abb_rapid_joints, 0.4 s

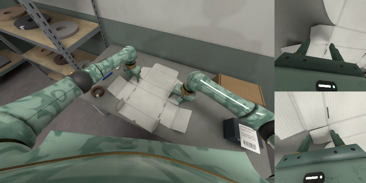R joints 43 45 -57 108 87 -102 -72, 422 -213 43, 4 11 -99, 43 90 12, 66. L joints 63 8 -61 54 89 -103 44, 560 76 43, -5 -11 -99, -44 -89 12, 66. Torso joints 344. Base. Head 6 59. Camera 132 7 584, 51 5 -86, 10 -99 0
T_ROB_R: MoveAbsJ [43.0,45.3,-57.4,107.9,87.5,-102.0,-71.5], vmax, fine, tool0;
T_ROB_R: g_MoveTo 66.4;
T_ROB_L: MoveAbsJ [63.1,7.6,-60.7,53.5,88.8,-103.4,43.7], vmax, fine, tool0;
T_ROB_L: g_MoveTo 65.6;
Set_torso [343.7];
Set_base [0.0,0.0,0.0];
Set_head [5.8,59.0];

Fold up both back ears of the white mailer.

T_ROB_R: MoveAbsJ [34.1,49.4,-51.3,108.3,82.0,-83.9,-85.5], vmax, fine, tool0;
T_ROB_L: MoveAbsJ [61.8,6.8,-54.9,44.3,94.0,-99.0,30.9], vmax, fine, tool0;
Set_base [0.0,-0.2,0.0];
Set_head [6.0,58.9];
